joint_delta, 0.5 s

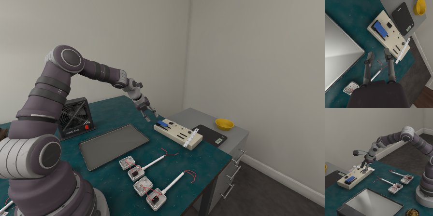R joints -51 40 -34 91 -10 24 -32, 357 150 136, 52 5 -85, 79 -40 46, 28. Camera 60 -270 419, 59 69 -43, 76 -65 0

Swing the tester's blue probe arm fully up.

R537687476408496321339500
